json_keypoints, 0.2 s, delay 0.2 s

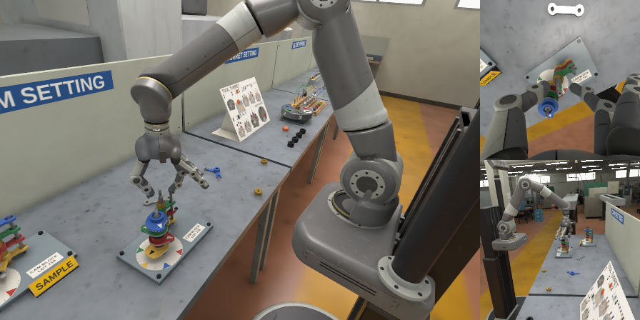R 532 227 1028, 1 1 -100, -50 -86 -1, 37, tips 0 -31 176, 30 121 161, 0 29 178, -30 119 162. Base. Camera 37 608 1482, 47 -73 -50, -81 -58 9
{"arm": {"points": [531.1, 226.0, 1147.9, 546.2, 251.3, 1028.2, 517.6, 202.3, 1027.7], "thumb": [0.0, -31.0, 176.1], "index": [30.3, 120.5, 160.8], "middle": [0.0, 29.0, 178.1], "ring": [-30.3, 118.7, 161.7]}, "base": [0.0, 0.0, 0.000]}

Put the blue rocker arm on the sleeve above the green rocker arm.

{"arm": {"points": [555.4, 147.1, 1156.1, 570.0, 172.9, 1036.1, 541.2, 121.1, 1036.1], "thumb": [0.0, -32.8, 176.0], "index": [30.3, 124.5, 156.8], "middle": [0.0, 30.4, 178.1], "ring": [-30.3, 124.4, 156.8]}}
